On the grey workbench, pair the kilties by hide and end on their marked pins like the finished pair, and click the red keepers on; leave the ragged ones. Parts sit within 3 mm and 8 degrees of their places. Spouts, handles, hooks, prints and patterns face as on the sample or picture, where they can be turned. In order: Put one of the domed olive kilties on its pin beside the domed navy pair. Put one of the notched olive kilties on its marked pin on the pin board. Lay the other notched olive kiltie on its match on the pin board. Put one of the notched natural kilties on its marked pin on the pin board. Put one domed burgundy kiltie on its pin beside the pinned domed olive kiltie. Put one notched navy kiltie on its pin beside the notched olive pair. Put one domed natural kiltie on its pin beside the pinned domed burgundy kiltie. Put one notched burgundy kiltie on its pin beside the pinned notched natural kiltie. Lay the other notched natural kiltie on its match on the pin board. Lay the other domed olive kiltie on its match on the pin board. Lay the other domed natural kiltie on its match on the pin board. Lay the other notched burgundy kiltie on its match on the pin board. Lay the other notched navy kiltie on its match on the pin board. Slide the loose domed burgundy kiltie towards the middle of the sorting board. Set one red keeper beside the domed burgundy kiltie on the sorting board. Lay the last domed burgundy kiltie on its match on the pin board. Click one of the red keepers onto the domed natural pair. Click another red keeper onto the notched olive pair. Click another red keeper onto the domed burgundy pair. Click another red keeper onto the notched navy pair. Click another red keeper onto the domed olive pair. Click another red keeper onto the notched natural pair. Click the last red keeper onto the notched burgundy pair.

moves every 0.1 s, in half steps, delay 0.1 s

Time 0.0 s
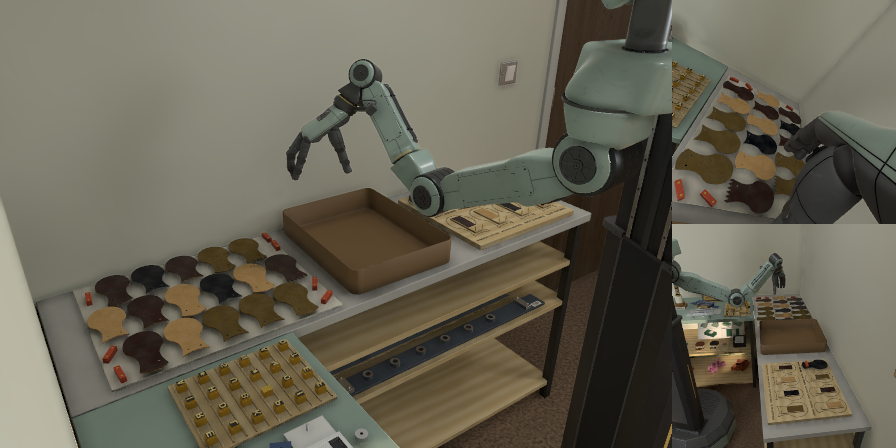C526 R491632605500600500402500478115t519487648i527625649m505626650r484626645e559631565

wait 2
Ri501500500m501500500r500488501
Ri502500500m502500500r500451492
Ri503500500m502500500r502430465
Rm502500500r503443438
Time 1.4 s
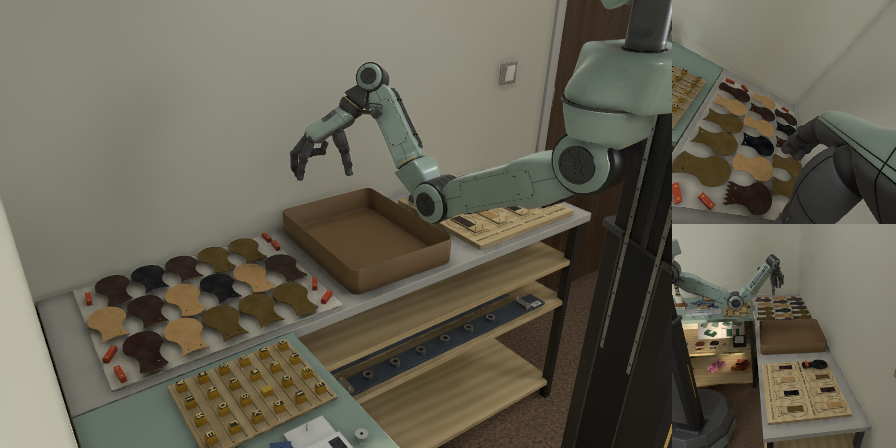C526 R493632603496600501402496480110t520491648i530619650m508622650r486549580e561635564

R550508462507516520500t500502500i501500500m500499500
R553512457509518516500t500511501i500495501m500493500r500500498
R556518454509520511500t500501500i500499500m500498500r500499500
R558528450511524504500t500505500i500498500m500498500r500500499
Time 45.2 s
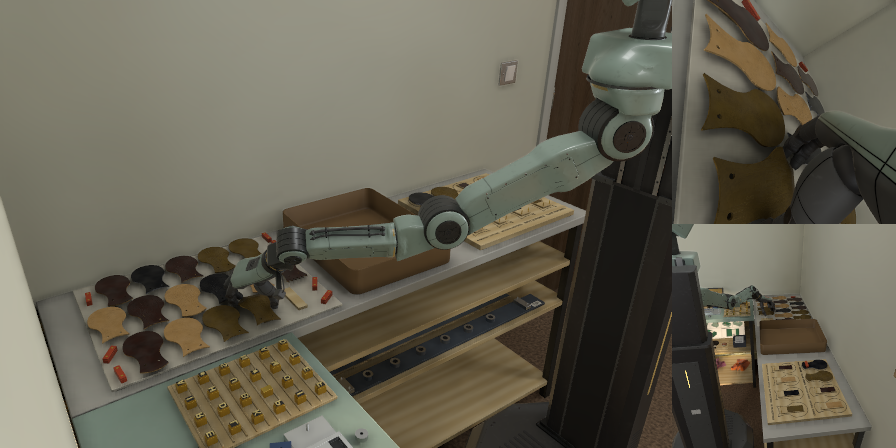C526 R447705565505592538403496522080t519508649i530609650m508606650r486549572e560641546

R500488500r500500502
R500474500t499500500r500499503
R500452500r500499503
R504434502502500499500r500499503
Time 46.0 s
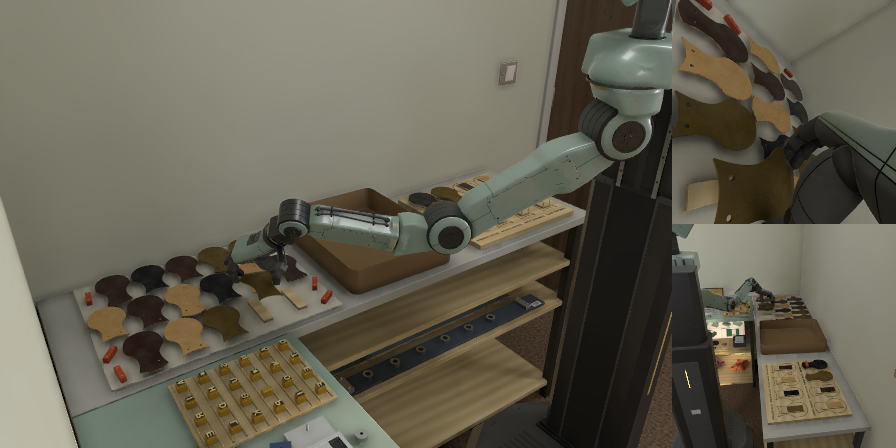C526 R449688566506592539403496522081t519507649i530609650m508606650r487549576e562645547

R559452547502498496500
R571464555502498496500t500501500
R579474561502500496500
R583484566503500495500
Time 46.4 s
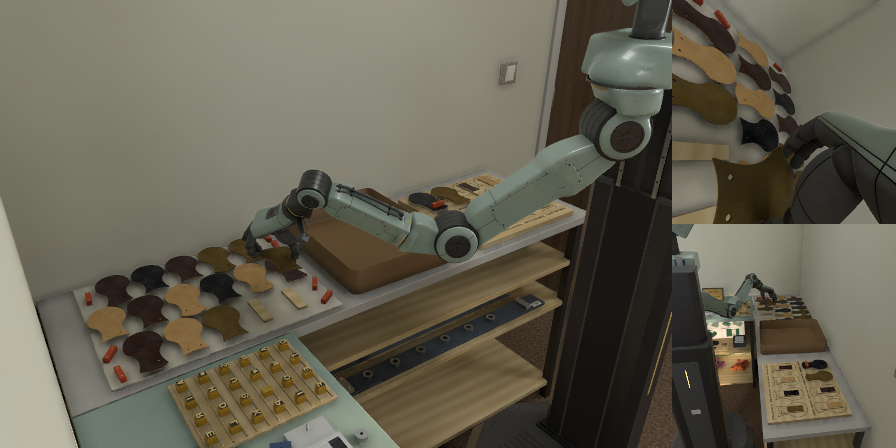C526 R461676575506591540402498520082t519506649i530609650m508606650r487549578e569655552

R583492566503498495500
R584498567503498495500
R584500567
R584500567500500494500
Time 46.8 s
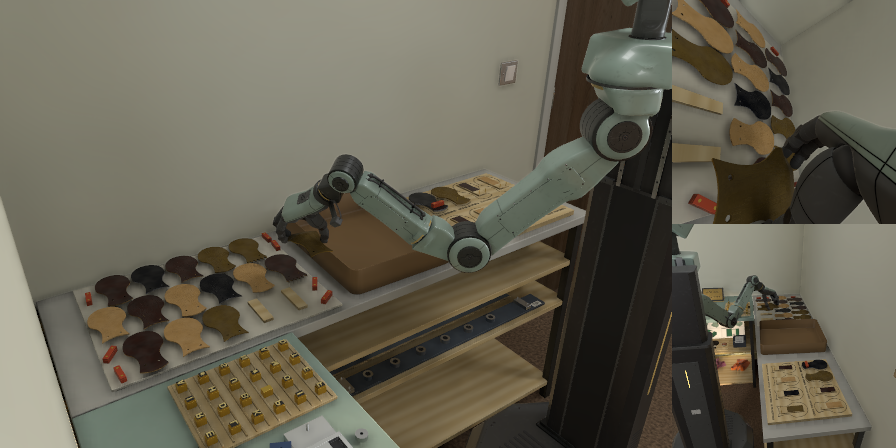C526 R481672591507590542402500518082t519506649i530609650m508606650r487549578e579665559

R584502567502498493500
R584502567503498495500
R585502564
R582500564502500496500
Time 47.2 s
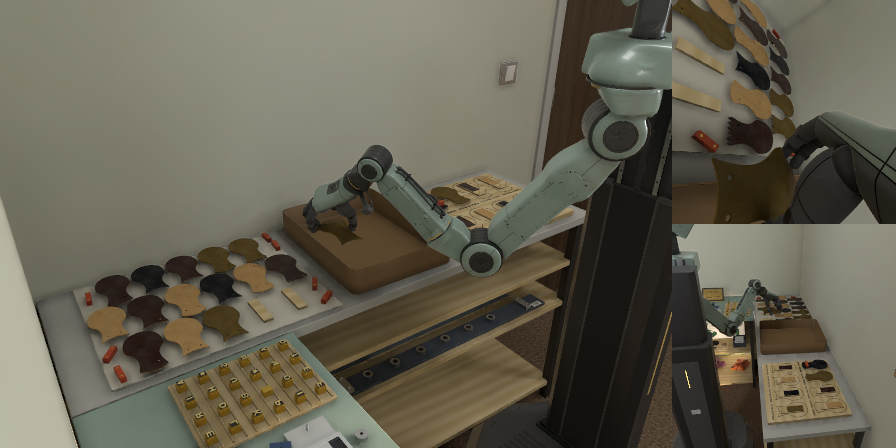C526 R500672606509590544401502516082t519506649i530609650m508606650r487549578e590673565

R576500561503500495500
R560502548502498496500
R542502533
R519500516
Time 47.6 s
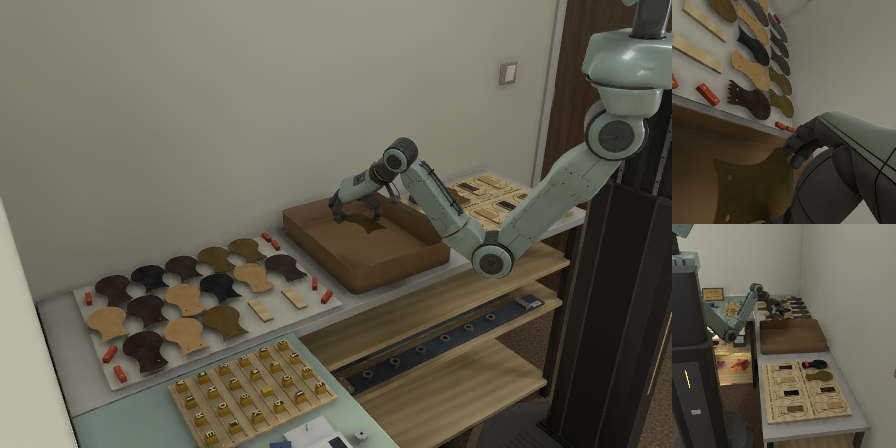C526 R515672618510589545401503515082t519506649i530609650m508606650r487549578e599678571

hold
R499500498502502499500
hold
hold
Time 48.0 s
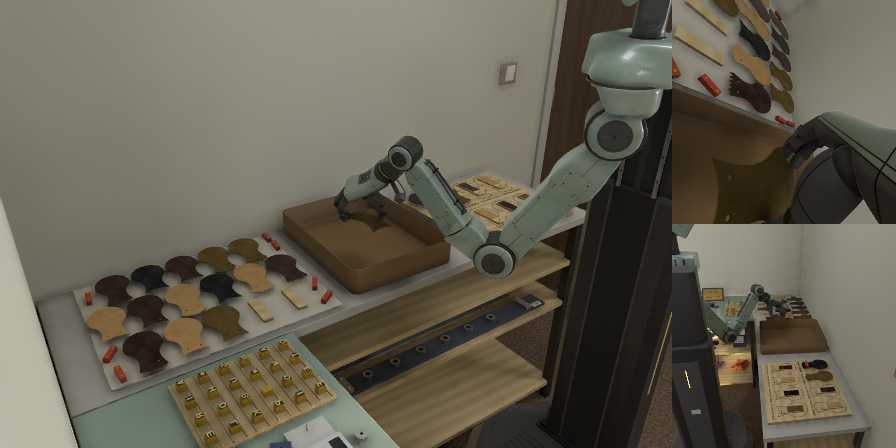C526 R519672621511589545401504515082t519506649i530609650m508606650r487549578e600678571

B498500500
B493500500
B484500499
B475500498
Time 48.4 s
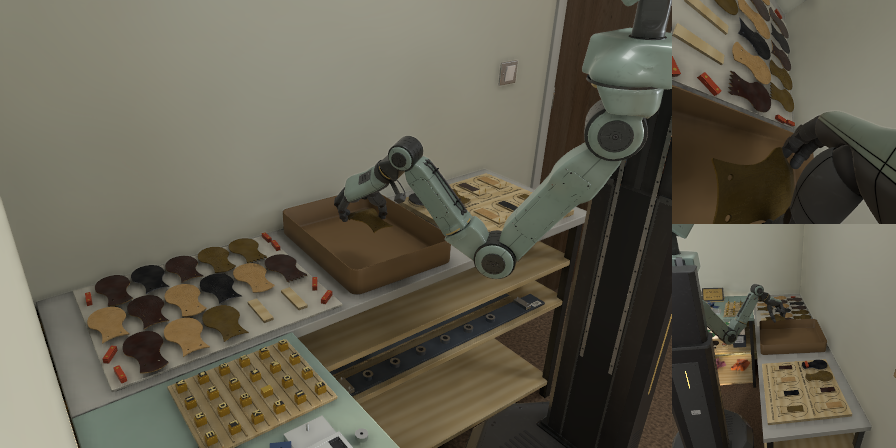C526 R520673622511588545401504516082t519506649i530609650m508606650r487549578e601678572

B467500498
B460500498
B453500497
B448500497
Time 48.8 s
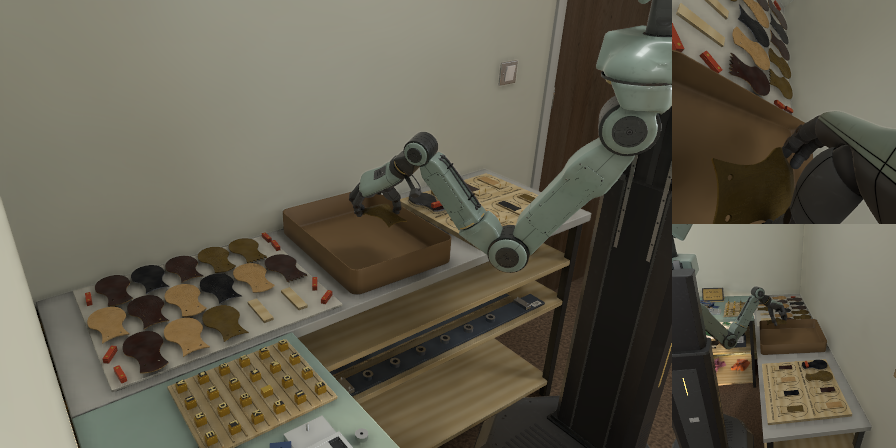C526 R532672630511588545401504516082t519506649i530609650m508606650r487549578e613678580

B445500497
B442500497
B440500496
B440500496
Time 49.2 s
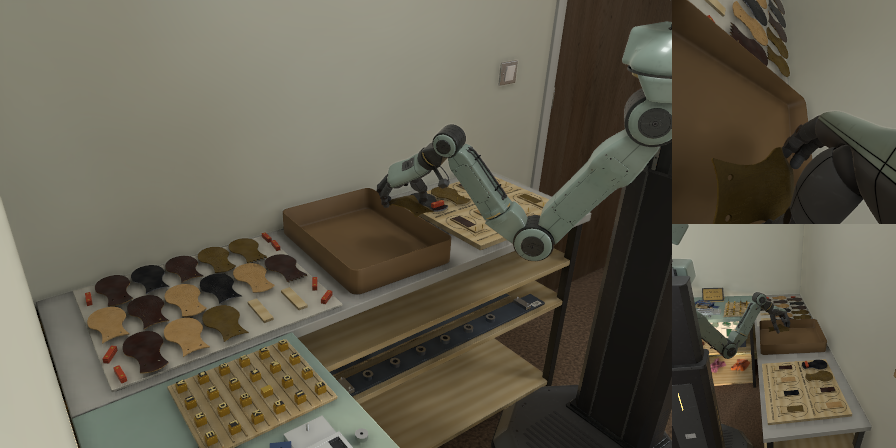C526 R553672645512588545402504517082t519506649i530609650m508606650r487549578e633678594

B442500496
B446500497
B450500497
B455500497
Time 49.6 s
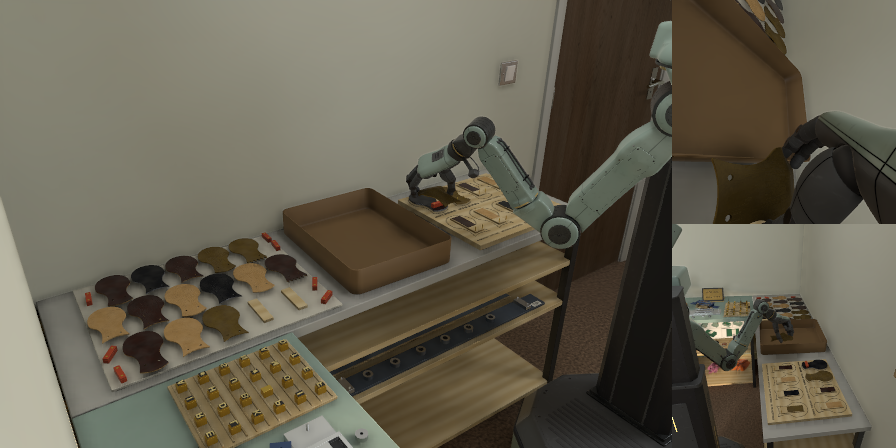C526 R576672661512589545402504518082t519506649i530609650m508606650r487549578e655678609

B462500498
B469500498
B477500498
B487500499
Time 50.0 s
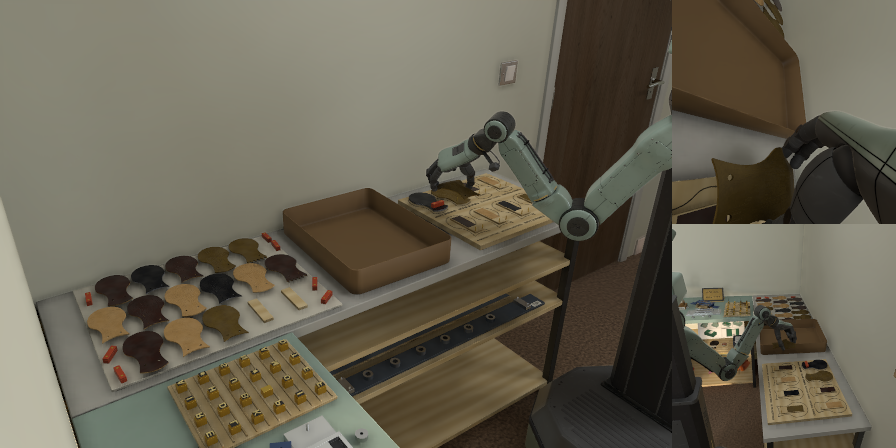C526 R591672671512589545402504519082t519506649i530609650m508606650r487549578e670678618

B495500500
B494500501
B487500502
B478500502
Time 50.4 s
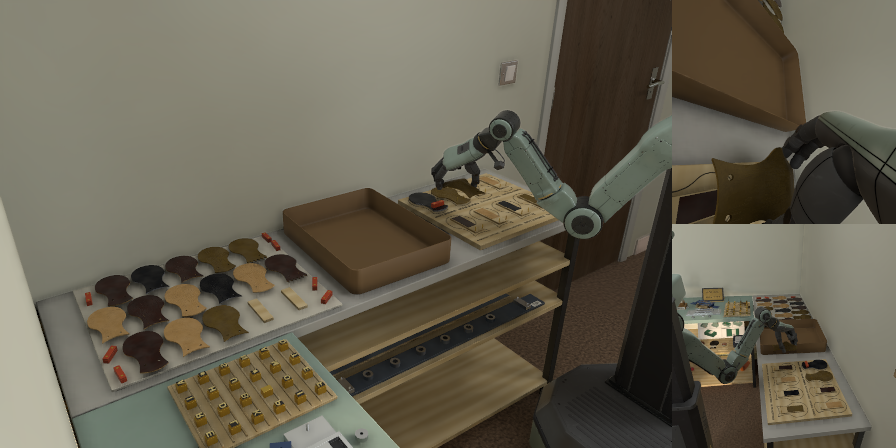C526 R594673673513588545402504519082t519506649i530609650m508606650r487549578e674678621

B469500501
B461500501
B454500501
B449500502
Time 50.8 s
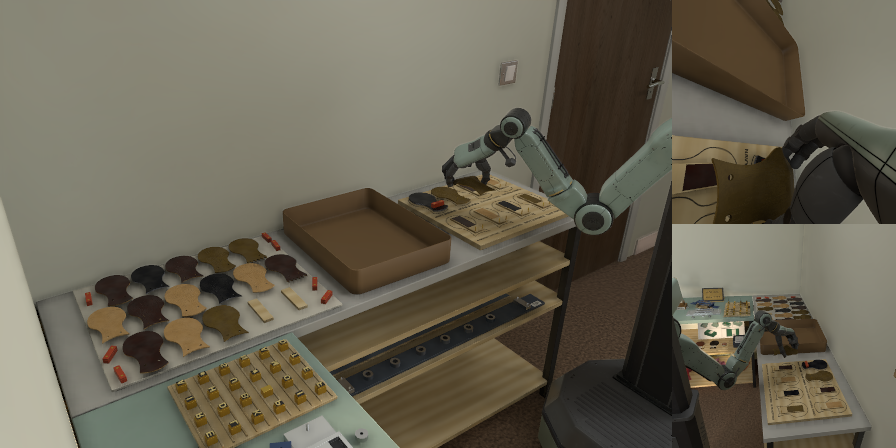C526 R605672679512588545402504519082t519506649i530609650m508606650r487549578e685678627

B445500502
B442500502
B441500502
B441500502
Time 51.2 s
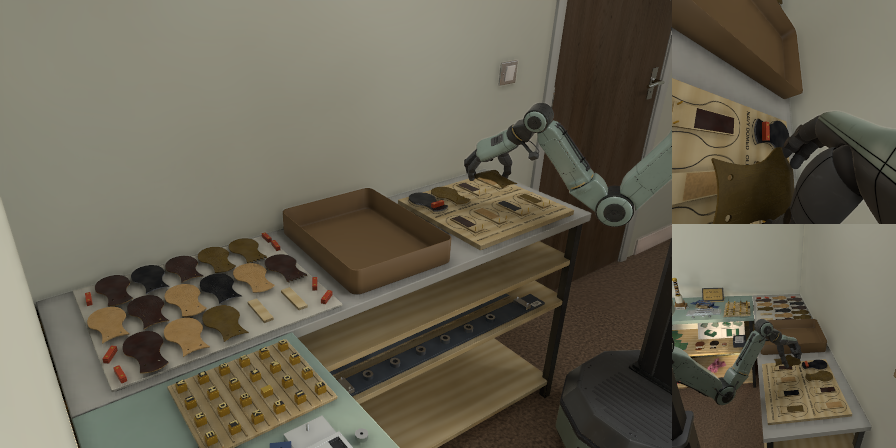C526 R626672692512588545402504518082t519506649i530609650m508606650r487549578e706678640

R500500500 B442500502
B445500502
B450500502
B455500502
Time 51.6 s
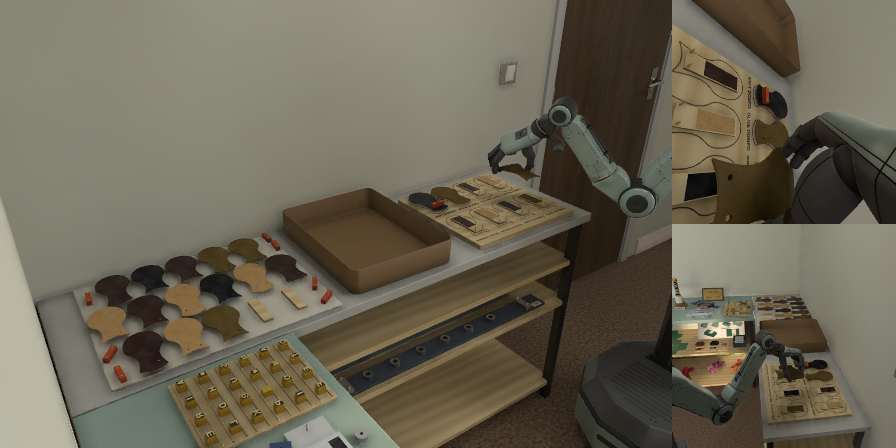C526 R647672705512589545402504517082t519506649i530609650m508606650r487549578e727678654

B461500502
B469500501
B477500501
B485500501
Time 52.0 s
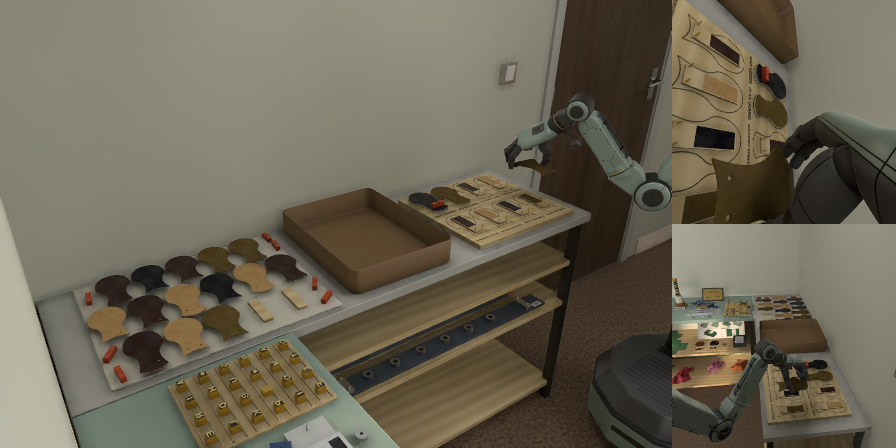C526 R661672713511589545402504517082t519506649i530609650m508606650r487549578e742678663

hold
hold
hold
hold
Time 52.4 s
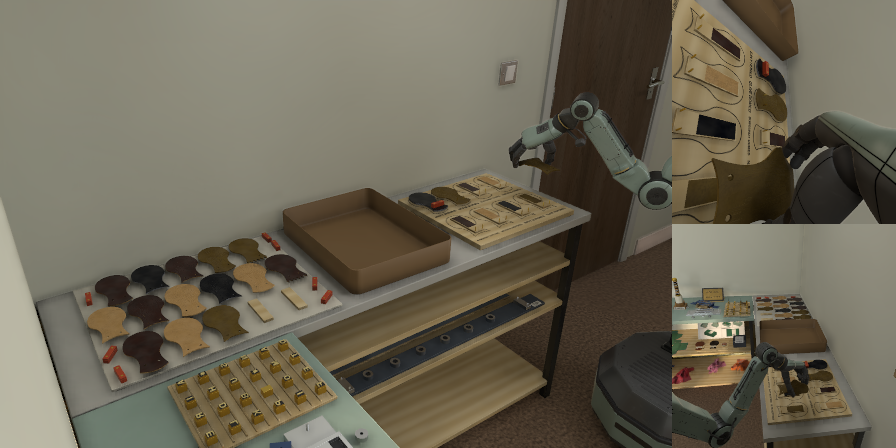C526 R665672716511589545401504517082t519506649i530609650m508606650r487549578e745678665

hold
hold
hold
hold
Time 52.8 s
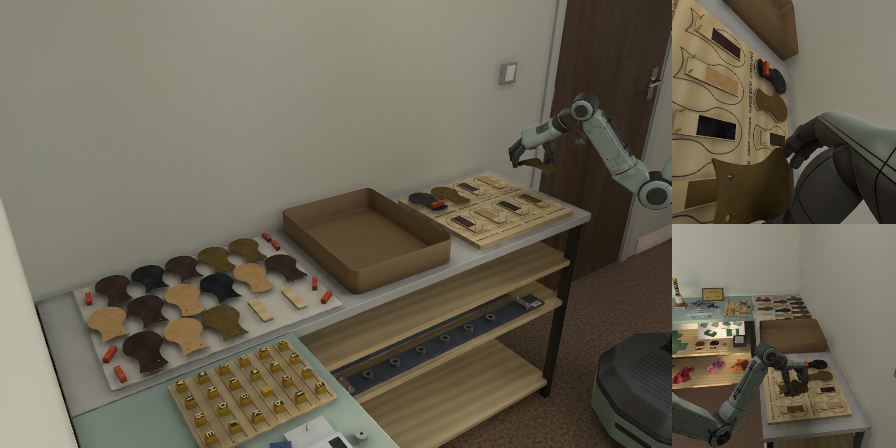C526 R665672715511589545402504517082t519506649i530609650m508606650r487549578e745678665

R507520502
R512542505500502500500
R511562504503502500500
R506576500503502500500
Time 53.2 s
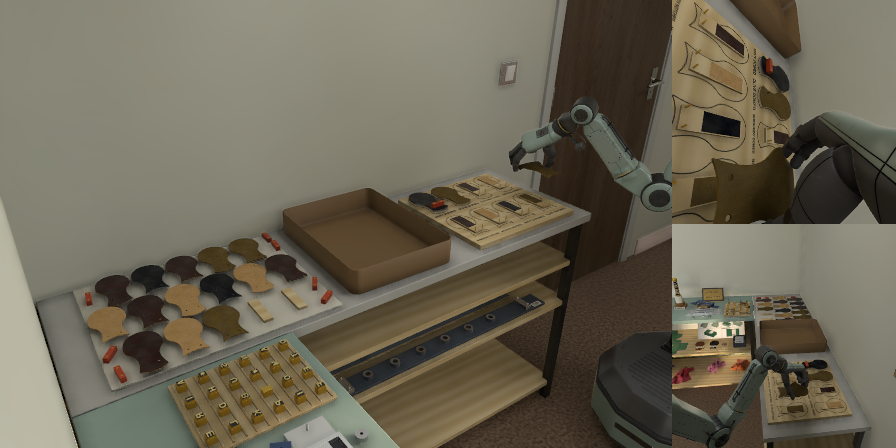C526 R666677716512589545402504517082t519506649i530609650m508606650r487549578e748680664

R502580499502502499500
R500572500503502500500
R500554500
R502536499
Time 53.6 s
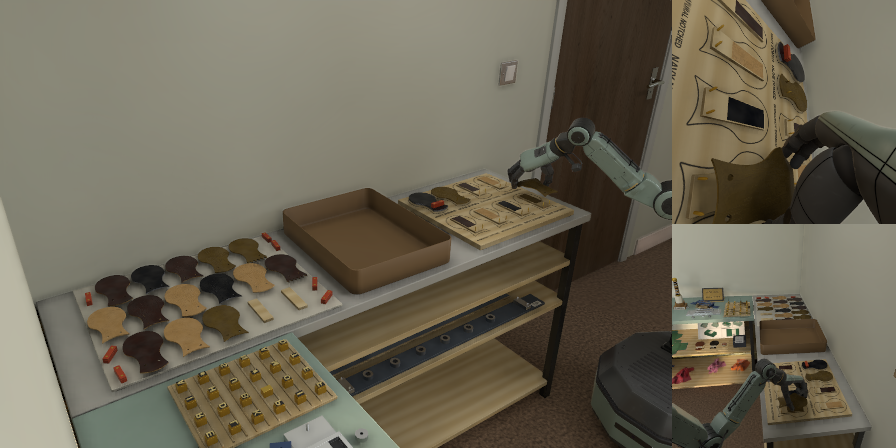C526 R667694716513588547402504519082t519506649i530609650m508606650r487549578e757685659

R500518500
hold
hold
hold
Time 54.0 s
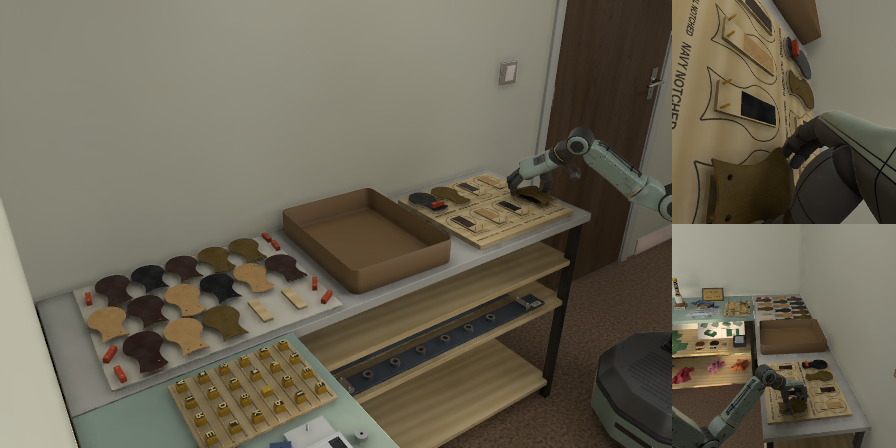C526 R667699716513587547402504519082t519506649i530609650m508606650r487549578e760686658

hold
hold
R500498497
hold
hold
R500500500
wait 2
R501502502
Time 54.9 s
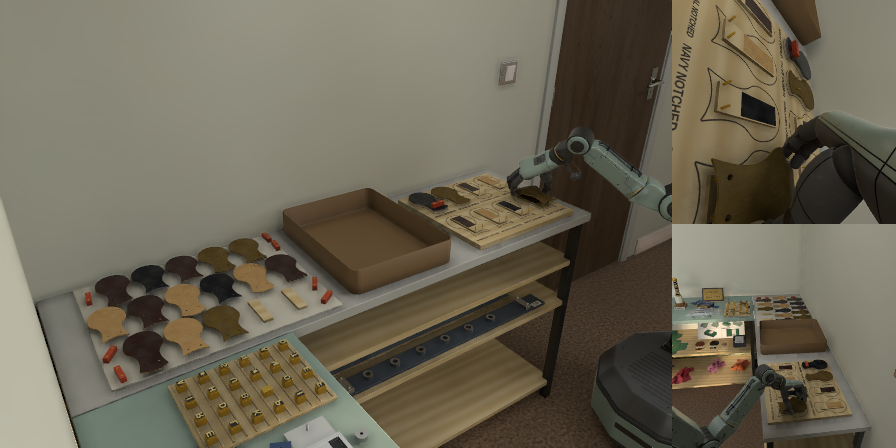C526 R667699716513587547402504519082t519506649i530609650m508606650r487549578e760686658

R503506503
R503508503
R500510500
R499512498
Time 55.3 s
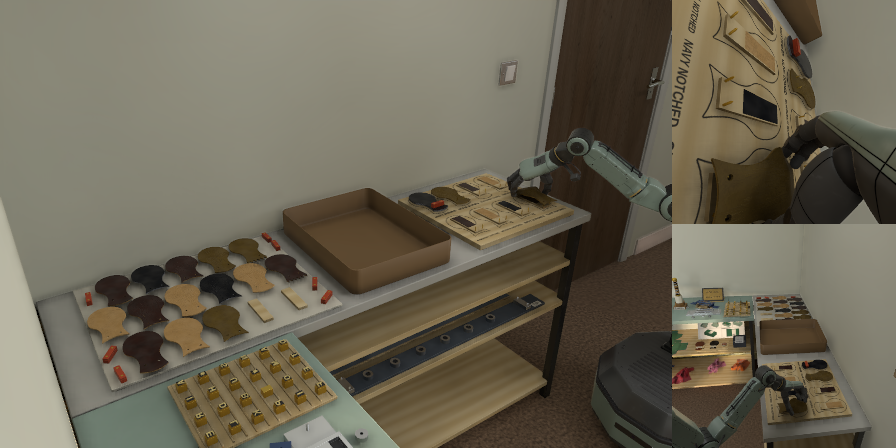C526 R667700716513587547402504519082t519506649i530609650m508606650r487549578e760686658

R500510500
R500506500
hold
hold
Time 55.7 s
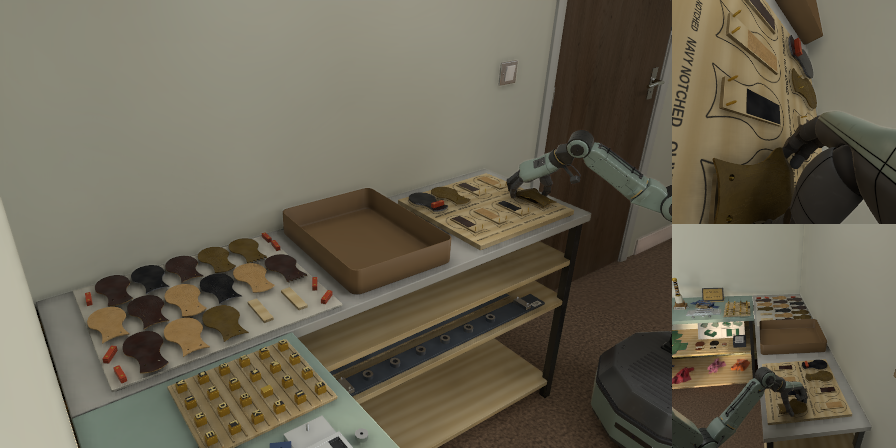C526 R667701716512587547402503519082t519506649i530609650m508606650r487549578e761686658

R500506503494502502500t500501500
R500508506488502508500t500501500i500501500
R500510506488502510500t500499500m500501500
R500510506489504509500i500502500
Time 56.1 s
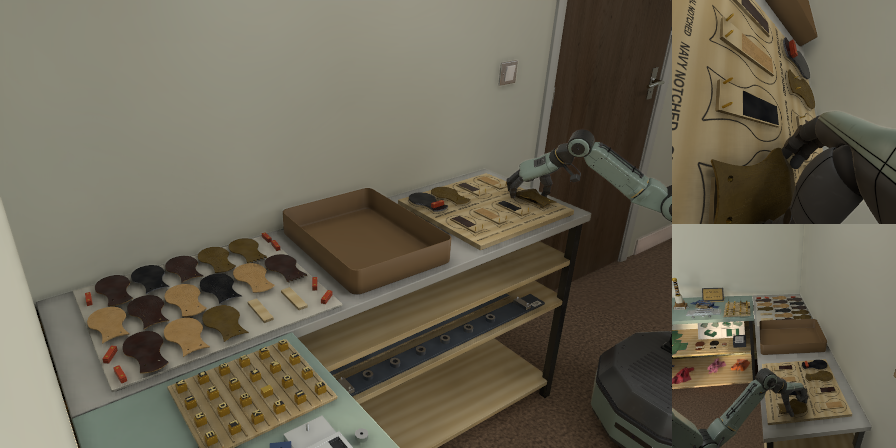C526 R667702717508590542402500520083t519505649i530609650m508606650r487549578e762686659

R498506504492502507500t500499500i500502500m500502500
R498500501t500499500i501502500m500502500
R498486501t500496500i500505500m500505500
R498468501t501499500i500502500m500503500
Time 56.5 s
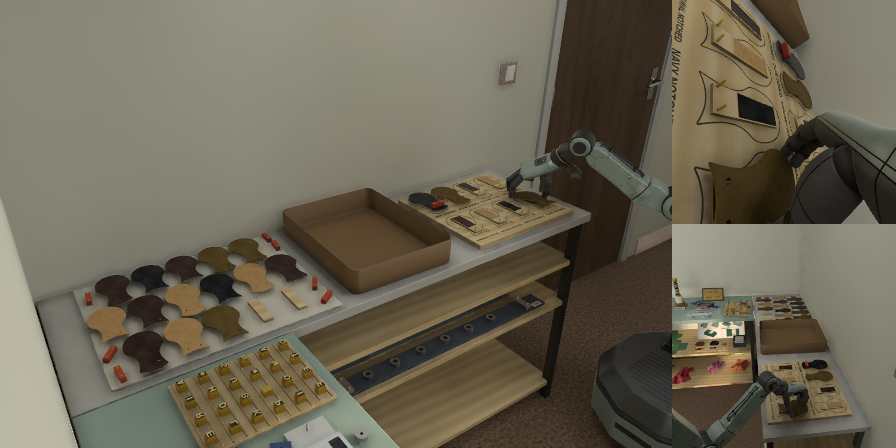C526 R666702717505592538402497521089t519502648i530612650m508608650r487549578e763687659

R499444498t501496500i500504500m500505500r500500501
R496426493m500505500
R482418479t500497500i501501500r500500501
R467420465i501499500
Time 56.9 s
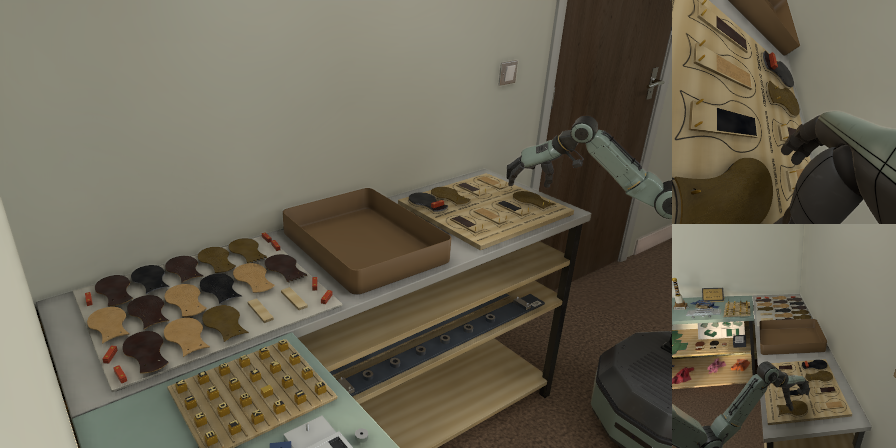C526 R665689716505592538402496521099t520498648i530617650m508614650r487549579e758685661

R453432448
R442448436
R437464430
R434474427
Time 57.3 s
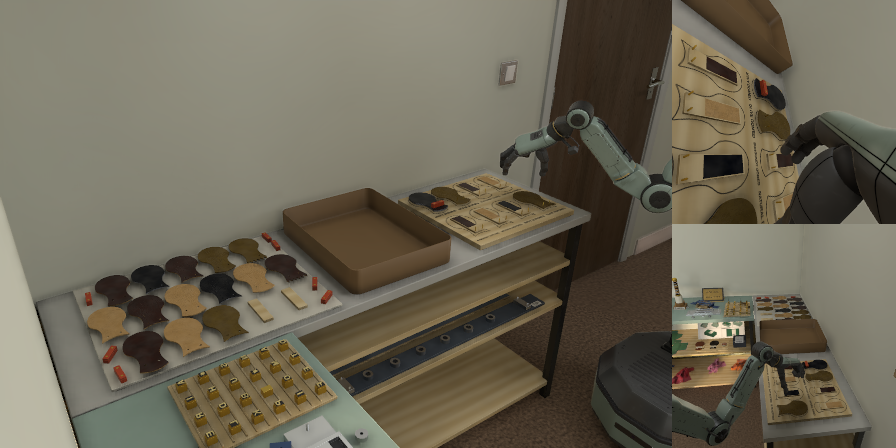C526 R654675704505592538402496521099t520497648i531616650m508615650r487549579e745679661

R433486428
R436492429501498502500
R446496441
R462498456
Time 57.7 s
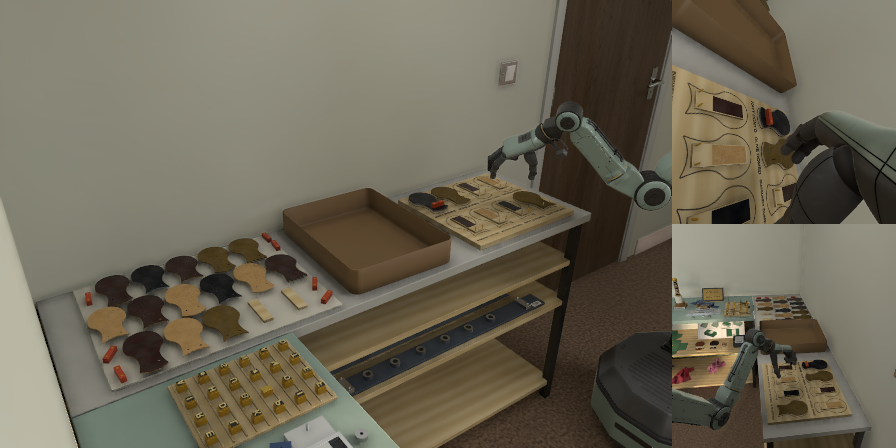C526 R640672688505592539402496521099t520497648i531616650m508615650r487549579e734673654

R482500479
R495500494
hold
hold
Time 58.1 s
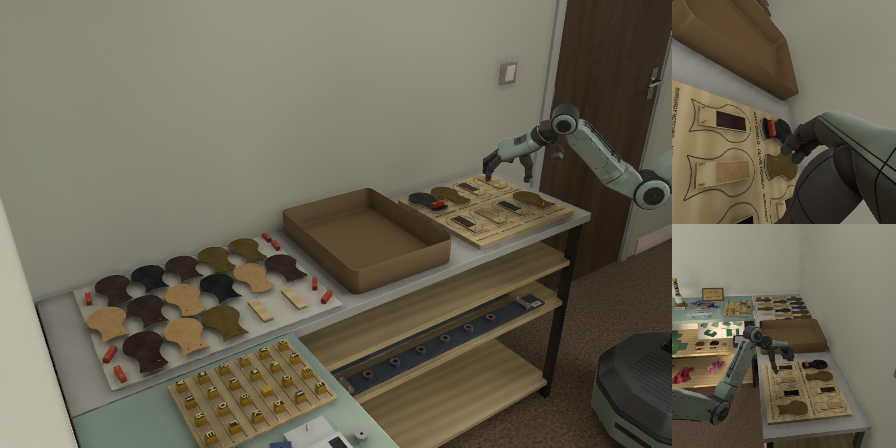C526 R636672683505592539402496521099t520497648i531616650m508615650r487549579e731671651

hold
B502500500
B506500500
B510500500
B514500500
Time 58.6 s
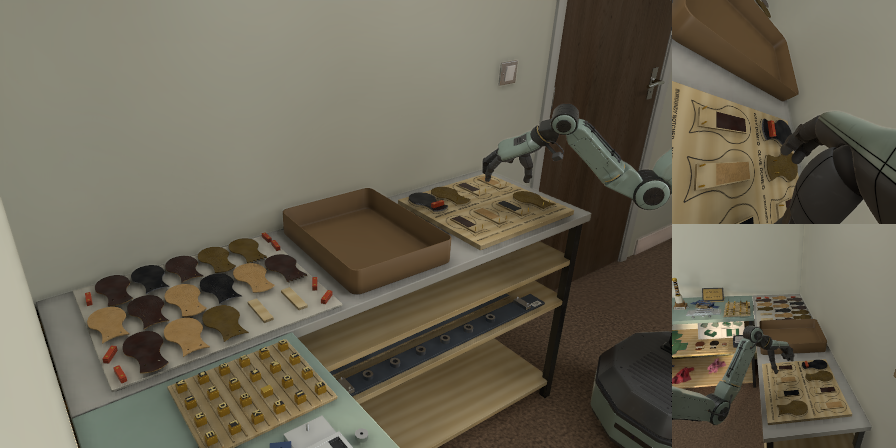C526 R636672683504592539402496520099t520497648i531616650m508615650r487549579e731671651

B517500499
B521500499
B525500499
B529500500
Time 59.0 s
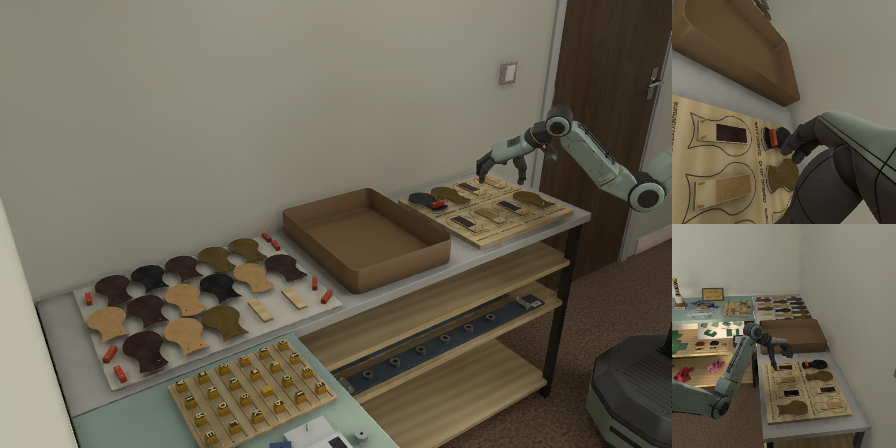C526 R630672680504592539402496521099t520497648i531616650m508615650r487549579e724671647

B533500500
B536500499
B539500499
B542500499
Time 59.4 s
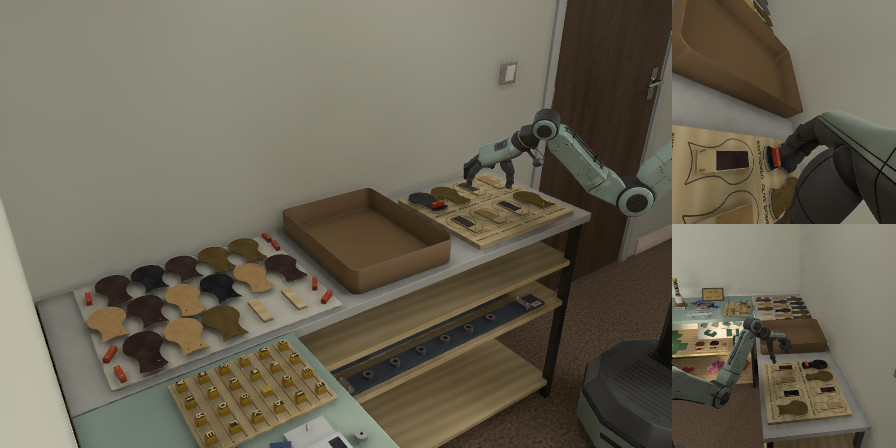C526 R617672671504592539402496521099t520497648i531616650m508615650r487549579e712671639

B545500499
B548500499
B551500499
B553500499
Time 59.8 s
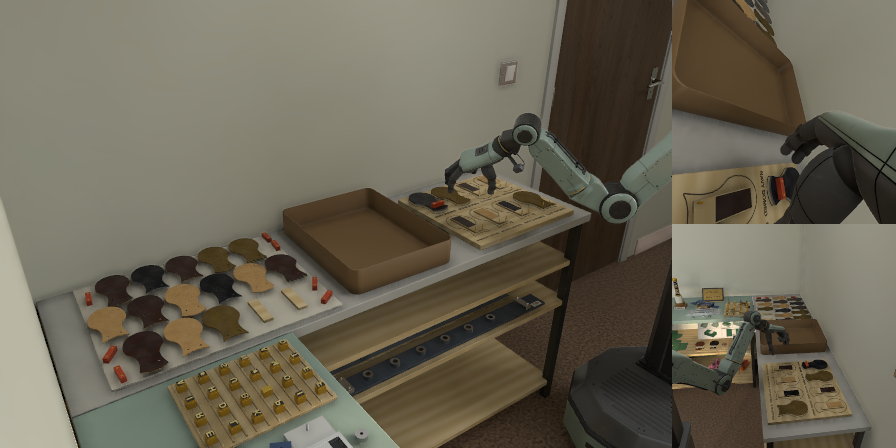C526 R603672663504592539402496521099t520497648i531616650m508615650r487549579e695671628

B556500499
B558500499
B559500499
B561500499
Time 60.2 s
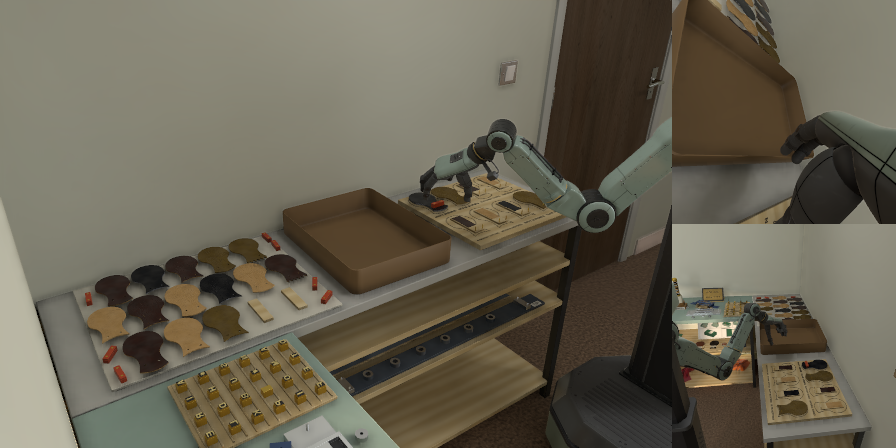C526 R582672650505592539402496521099t520497648i531616650m508615650r487549579e674671615

B562500499
B564500499
B565500499
B566500499
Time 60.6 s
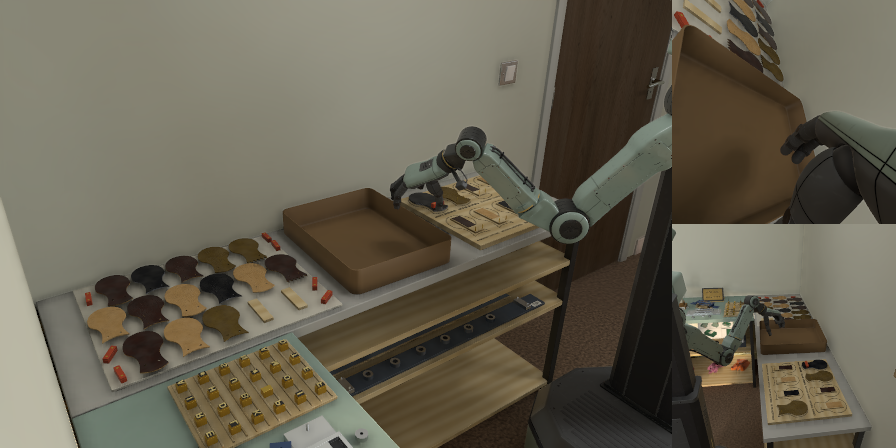C526 R559672636505592539402496521099t520497648i531616650m508615650r487549579e651671601

B566500499
B566500499
B566500498
B565500498
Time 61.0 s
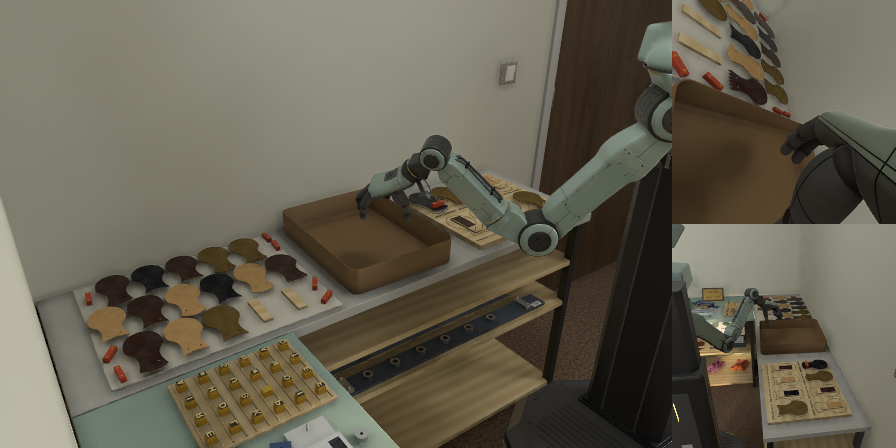C526 R531672618505592539402496522099t520497648i531616650m508615650r487549579e626671585

B565500499
B565500499
B564500499
B562500499
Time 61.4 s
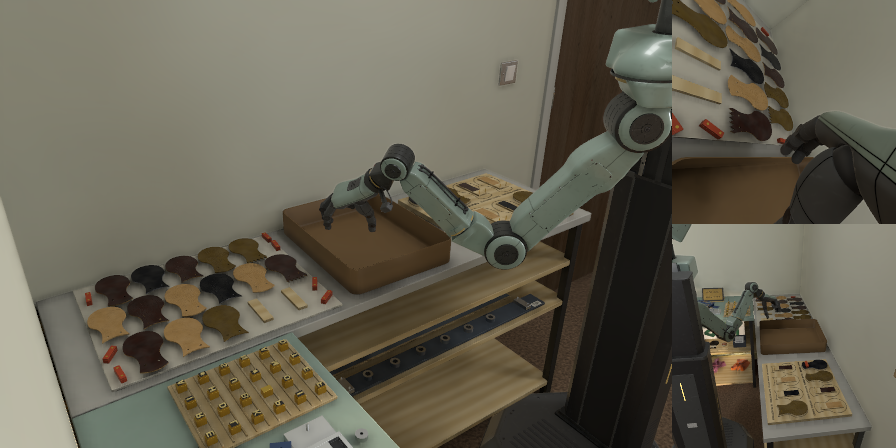C526 R506672604505592539403496522099t520497648i531616650m508615650r487549579e601671570

B561500499
B560500499
B557500499
B555500499
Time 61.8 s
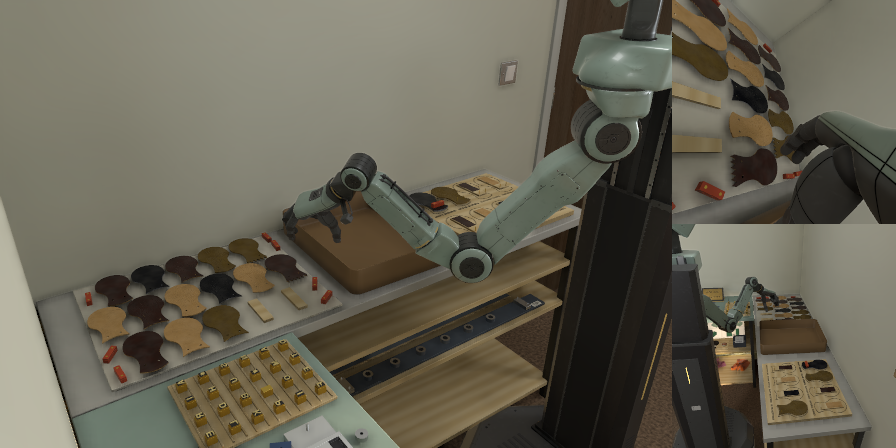C526 R483672590505592539403496522099t520497648i531616650m508615650r487549579e578671556

B553500499
B551500499
B548500499
B545500499
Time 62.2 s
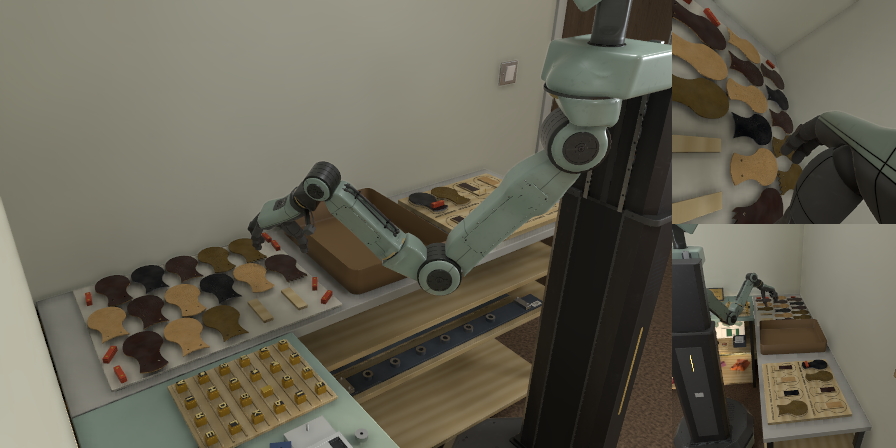C526 R462672577505592539403496523099t520497648i531616650m508615650r487549579e557671543

B542500499
B539500499
B535500499
B532500499
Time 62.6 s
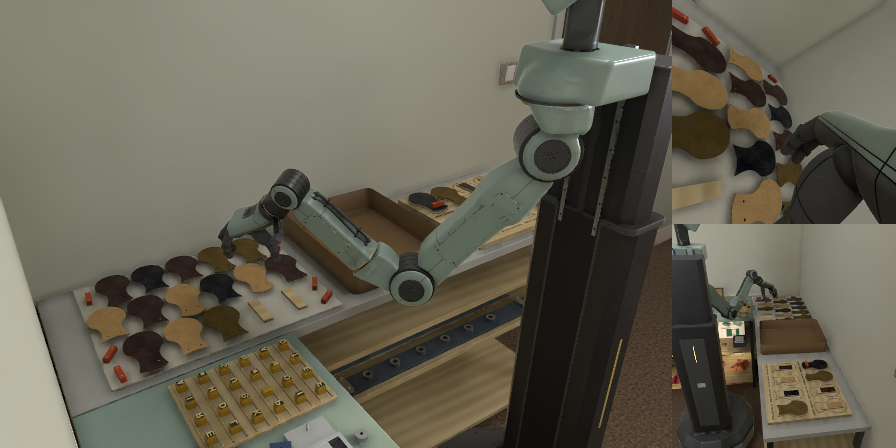C526 R446672568505592539403496523099t520497648i531616650m508615650r487549579e541671533

B529500500
B525500500
B521500500
B517500500
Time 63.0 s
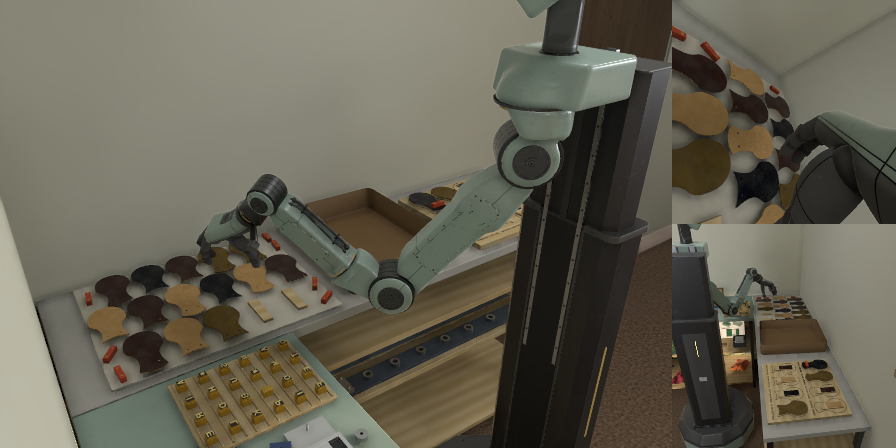C526 R435672561506592539403496523099t520497648i531616650m508615650r487549579e530671527

B513500500
B509500500
B505500500
hold
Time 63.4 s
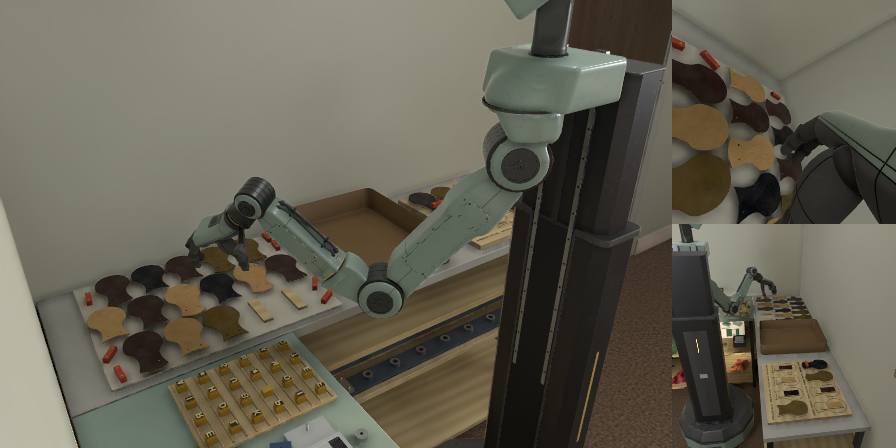C526 R430672558506592539403496523099t520497648i531616650m508615650r487549579e524671524

hold
R519498518
R537500537t500499500i500501500m500501500
R551500553
